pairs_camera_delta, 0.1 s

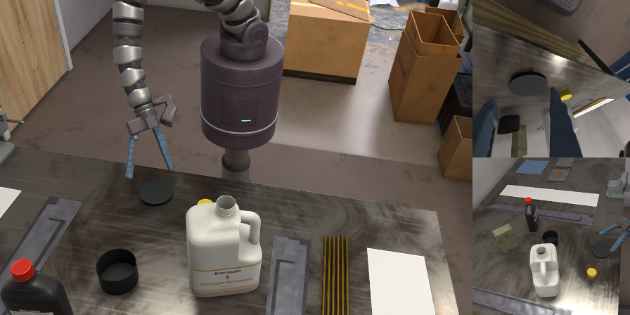R -223 31 1457, 36 92 13, 88 -38 29, 116. Camera 1951, 5 -75 -66

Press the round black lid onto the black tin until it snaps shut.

position x=+3 y=+8 z=+1 rotation rx=+0.0 ry=+0.0 rz=+0.0
